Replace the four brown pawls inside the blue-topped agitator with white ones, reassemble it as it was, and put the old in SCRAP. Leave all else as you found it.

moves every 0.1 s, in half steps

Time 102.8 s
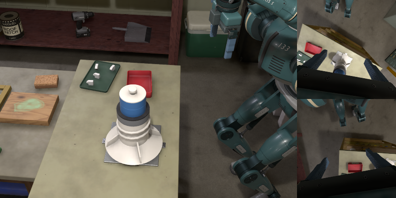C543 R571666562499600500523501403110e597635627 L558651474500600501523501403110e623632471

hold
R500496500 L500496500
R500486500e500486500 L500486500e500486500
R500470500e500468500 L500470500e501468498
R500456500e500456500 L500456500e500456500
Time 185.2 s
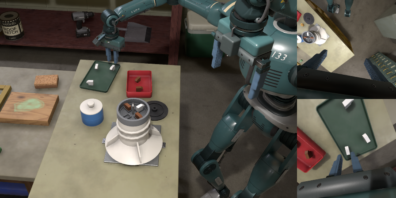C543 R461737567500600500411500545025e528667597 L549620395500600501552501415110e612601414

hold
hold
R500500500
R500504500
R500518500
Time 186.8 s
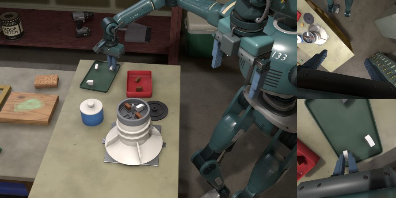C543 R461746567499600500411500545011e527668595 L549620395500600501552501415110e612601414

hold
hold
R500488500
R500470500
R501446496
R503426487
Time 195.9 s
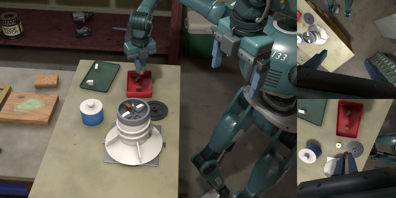C543 R495709515500600500593501537010e520653586 L549620395500600501552501415110e612601414

R501564610500518500500
R501578600501516498500
R501592584503514500500
R501602551
R499606524
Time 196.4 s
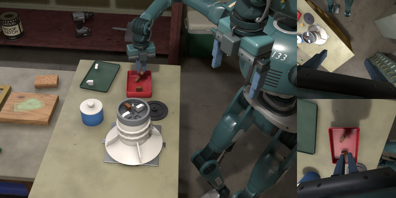C543 R495730538500600500597500525010e533666601 L549620395500600501552501415110e612601414

R499586507
R499564502
R498542499
R500530500
R501514498
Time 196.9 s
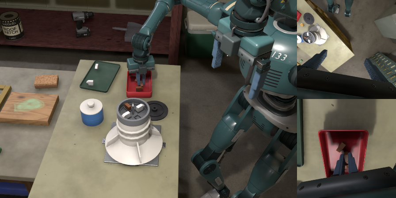C543 R495746539500600501597500525010e531667599 L549620395500600501552501415110e612601414

hold
hold
R501504498
R501502498498500499512
hold
hold
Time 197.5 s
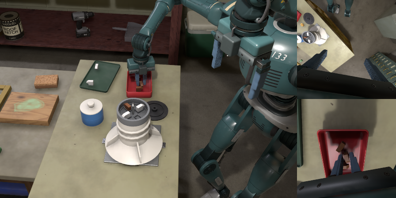C543 R495747539500600500597500525022e531668600 L549620395500600501552501415110e612601414

hold
R500496500
R500482500
R497462500
R493434502
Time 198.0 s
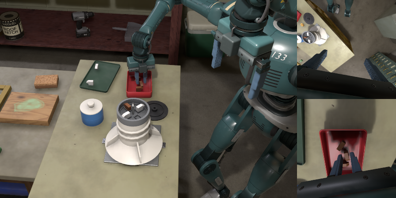C543 R495743539500600500597500525022e532667600 L549620395500600501552501415110e612601414

R484418511500502500503
R456430527500508500500
R426454544500514500500
R407484552500518500500
R400502557500518500500
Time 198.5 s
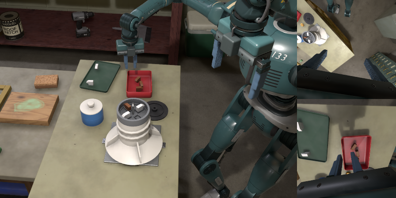C543 R481728547500600500599500516025e533666600 L549620395500600501552501415110e612601414

R399512559500516500500
R399514559502516501500
R398514557502518501500
R399514556502518501500e449490445
R407518552500516503500e450492441
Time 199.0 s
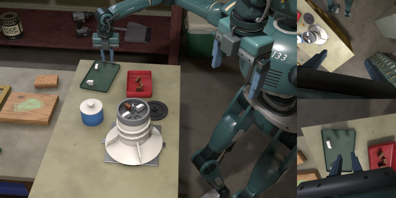C543 R455731562501600500600499501025e522664590 L549620395500600501552501415110e612601414

R419524546500514503500
R448530531
R475532513502504501500
R492524504
hold
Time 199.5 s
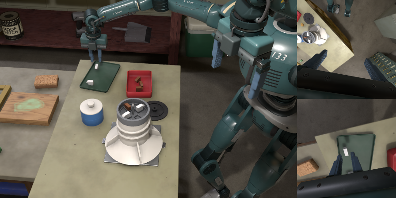C543 R443738569500600500600500494025e515666580 L549620395500600501552501415110e612601414

hold
hold
R499518504
R498536506
R498542506
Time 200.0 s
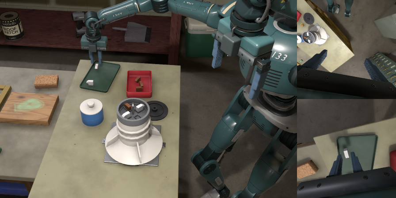C543 R443742569500600500600500494025e514667579 L549620395500600501552501415110e612601414

R499532502
R500518500
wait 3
R500500500500500500475
hold
hold
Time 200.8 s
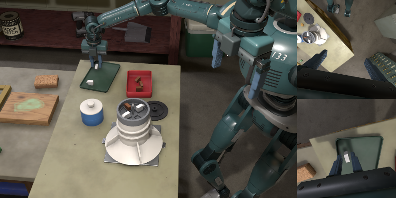C543 R442746570500600500600500494025e514669578 L549620395500600501552501415110e612601414

hold
hold
hold
hold
hold
R500490500
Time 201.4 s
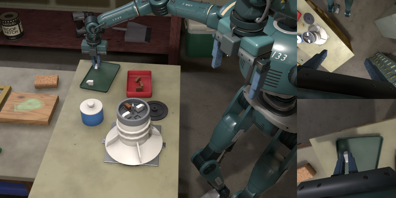C543 R442746570500600500600500494010e514669578 L549620395500600501552501415110e612601414

R500470500
R502446497
R507426488
R514418468500494500500
R525422441500488500500
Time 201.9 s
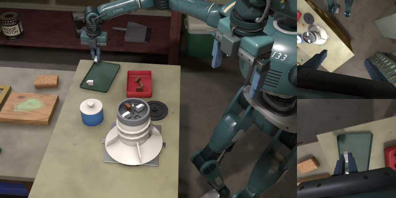C543 R444732567499600500600501495010e516664582 L549620395500600501552501415110e612601414

R536434417500482500500
R544446400500480497500
R549454391500478497500e498478493
R548456388500478500500e491472483
R548454385500478500500
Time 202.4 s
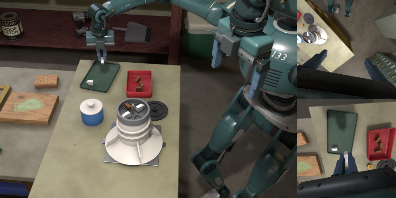C543 R455717541499600500599501513010e517657583 L549620395500600501552501415110e612601413

R550454387498478499500
R548456388498480499500
R548456388498480499500
R550456387501478498500
R550456387501478498500
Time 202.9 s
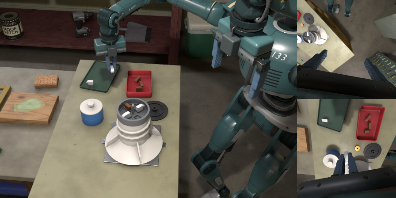C543 R468705512499600500595500532010e512651572 L549620395500600501552501415110e612601414

R550456387498478499500e481468433
R548456388498478499500e485464425
R548456388500478500500
R548454388500480500500
R548456388498480499500
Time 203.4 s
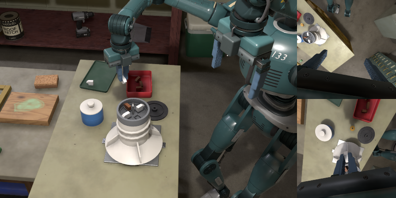C543 R481693482499600501587500550010e508643551 L549620395500600501552501415110e612601414

R548456388498478499500
R550470387498478499500
R547494390499478502500
R539532414499484502500
R520572455
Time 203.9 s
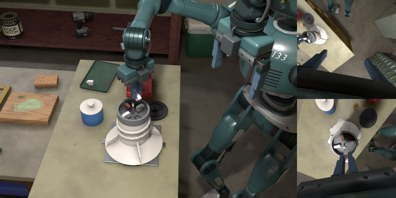C543 R493689455499600501576500565010e510640527 L549620395500600501552501415110e612601414

R504586488498498499500
R497570500
R499540502
hold
hold
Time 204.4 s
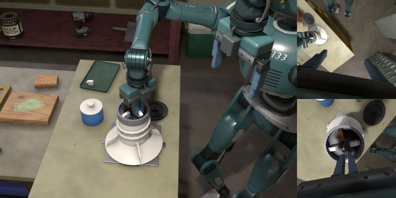C543 R493704453500600500575500566010e508646526 L549620395500600501552501415110e612601414

R500500500
hold
R500504500e502492497
R498508499e501498496
R498512499e500502497
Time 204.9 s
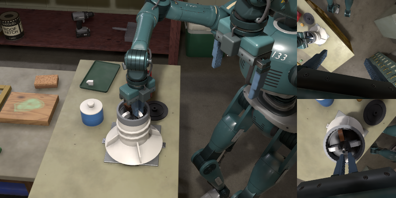C543 R493705453500600500575500566010e508646526 L549620395500600501552501415110e612601413

R500514500
R500514500
R500512500
R500510500
hold
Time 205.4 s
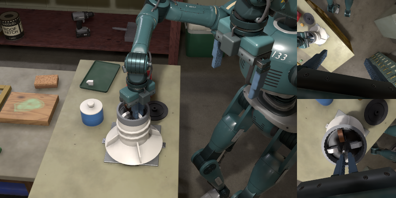C543 R493707453499600500575501566010e508647526 L549620395500600501552501415110e612601414

hold
hold
hold
R500502500500500500512
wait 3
R502496501
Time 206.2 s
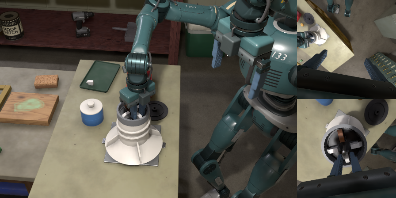C543 R493708453500600500575501566022e508647526 L549620395500600501552501415110e612601413

R500480500
R499458502
R493430509
R483418522
R460450545
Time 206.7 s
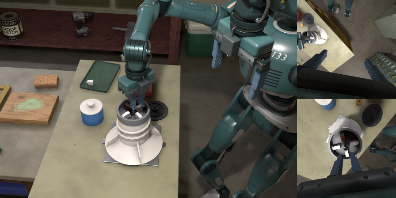C543 R492695455499600500576501566022e509642528 L549620395500600501552501415110e612601413

R448502561
R459552547
R483574519
R499568502
R500544500
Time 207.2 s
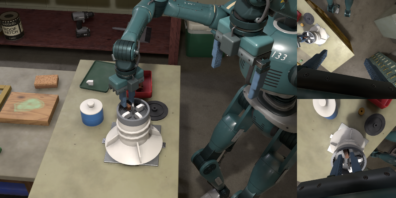C543 R484705464500600500575500566022e506647535 L549620395500600501552501415110e612601414

R500522500
hold
hold
hold
R500500500500500500478
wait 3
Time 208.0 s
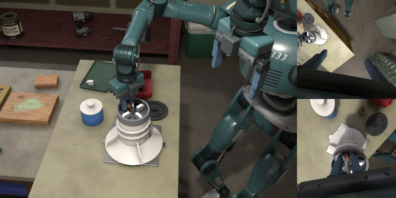C543 R484708464500600500575500566022e506649535 L549620395500600501552501415110e612601414

hold
hold
hold
hold
R500490500
R500472500
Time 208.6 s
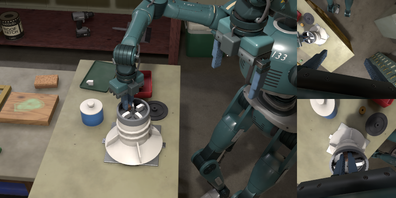C543 R484707464500600500575500566010e506648535 L549620395500600501552501415110e612601413

R500452503
R502442507
R505444526500494500500
R510458556500480500500
R514480587500468500500
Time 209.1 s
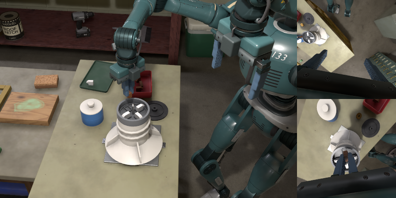C543 R485695469499600500571501570010e507643541 L549620395500600501552501415110e612601413

R518504607500464500500
R520524614501462498500e516518613
R519540616503456500500e523526611
R519552613503452500500
R519558613500454500500
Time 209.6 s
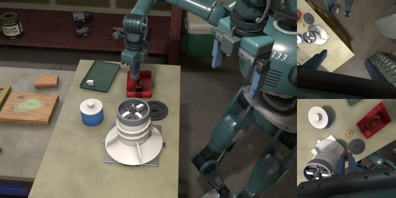C543 R490701498499600500540500591010e512649570 L549620395500600501552501415110e612601414

R517560609500456500500
R518560610501456498500
R520562609501458498500
R520560609500458500500
R518564607502456501500
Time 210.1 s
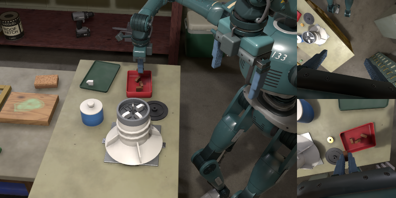C543 R495717526500600499503501600010e526662595 L549620395500600501552501415110e612601414

R516570603502454501500
R514582584501462498500
R508594552500480500500
R503592525
R501572508
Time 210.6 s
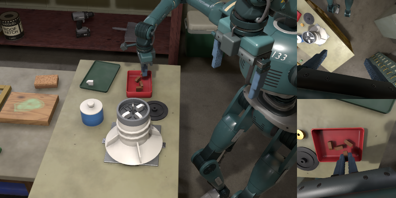C543 R498739544500600500477500597010e539669605 L549620395500600501552501415110e612601414

R499550502
R500534500
R500520500
hold
hold
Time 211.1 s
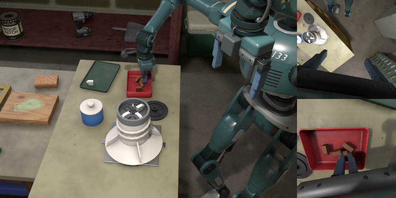C543 R498746545499600500477500597010e538669604 L549620395500600501552501415110e612601414

hold
R500504500
R500502500500500500511
hold
hold
hold
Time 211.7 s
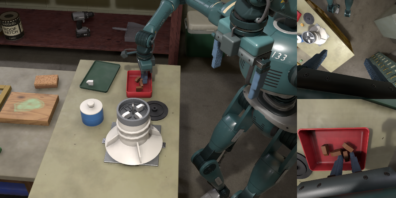C543 R498747545500600500477500597021e538669604 L549620395500600501552501415110e612601414

R500494500
R500478500
R498458499500500500503
R487430497
R467412497500502500500
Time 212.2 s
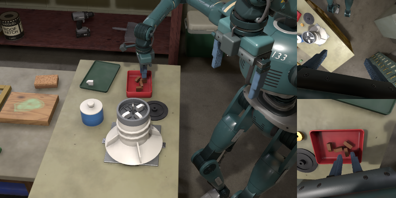C543 R496736545499600500477500597024e539669605 L549620395500600501552501415110e612601414

R430434496500510500500
R395472492500518500500e440478454
R376504490501520498500e425472440 Le502498501
R371516491500520500500e424474429
R369518493499518502500e429482422
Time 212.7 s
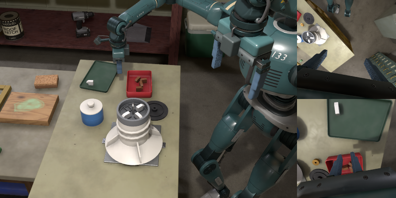C543 R468732543500600500492500600024e525664593 L549620395500600501552501415110e612601414

R372520492499518502500
R378520491500518503500
R391520491502516501500
R416520494500512503500
R450520496500508503500
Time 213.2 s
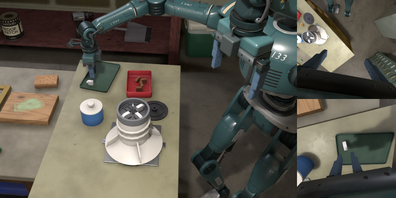C543 R441736541500600500506500600024e510665570 L549620395500600501552501415110e612601414

R474514500
hold
hold
hold
R499522502500496500500
R496540502500494500500
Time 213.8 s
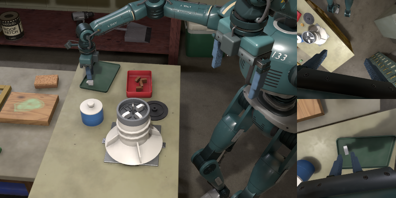C543 R439739541500600500506500600024e508667566 L549620395500600501552501415110e612601414

R497546500
R498536499500498500500
R500522500
hold
hold
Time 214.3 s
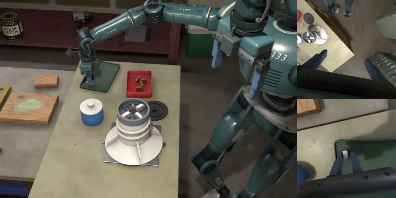C543 R439746541500600500503500600024e507671564 L549620395500600501552501415110e612601414

hold
R500500500500500500475
hold
hold
hold
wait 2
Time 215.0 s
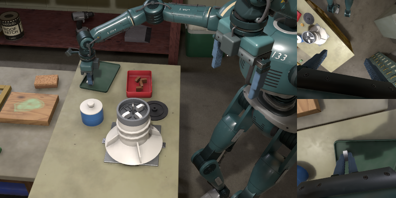C543 R439746541500600500503500600010e507671564 L549620395500600501552501415110e612601414

R500488500
R500468500
R502444497
R506426489
R515416474500506500500
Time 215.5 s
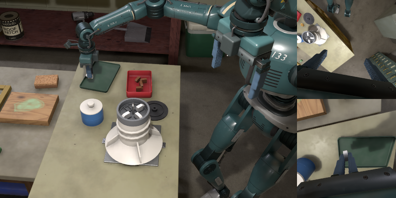C543 R440734539499600500504500600010e508666566 L549620395500600501552501415110e612601414

R531418450500516500500
R543426427501526498500e506456505
R551436411501530498500
R556444402500530497500
R561446398500532497500
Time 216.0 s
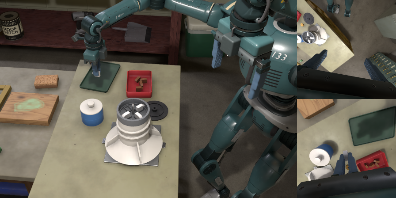C543 R452716518500600500527500596010e509656567 L549620395500600501552501415110e612601414

R560446400498532499500
R559444397500532500500
R559446397501532498500e495462451
R558448398500534500500
R562452396498534499500
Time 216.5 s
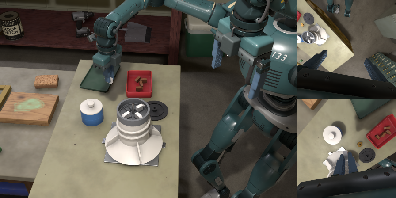C543 R468702492499600500554500584010e508647556 L549620395500600501552501415110e612601414

R565458393498532499500
R562472394501530498500
R559486397501530498500
R550504412498526499500
R535520438497518500500
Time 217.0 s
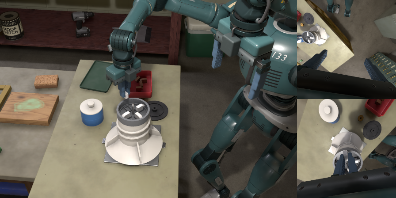C543 R483698467500600500574500568010e508642538 L549620395500600501552501415110e612601414

R518530466498510499500
R508534486500504500500
R501530496
R500516500
hold
